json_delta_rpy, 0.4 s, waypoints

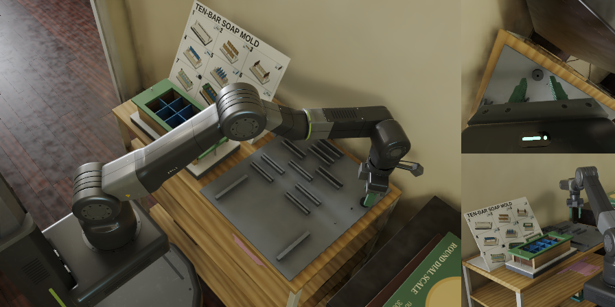R 638 -434 781, 0 -1 -100, -80 -60 0, 47. Base. Camera -101 -710 1824, 41 47 -78, 75 -66 0

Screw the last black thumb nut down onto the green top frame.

{"arm": {"position": {"x": 0.0, "y": 0.8, "z": -37.3}, "rotation": {"roll": 0.4, "pitch": -0.3, "yaw": -0.5}}, "base": {"forward": -0.1, "left": 0.0, "turn_left": 0.0}}
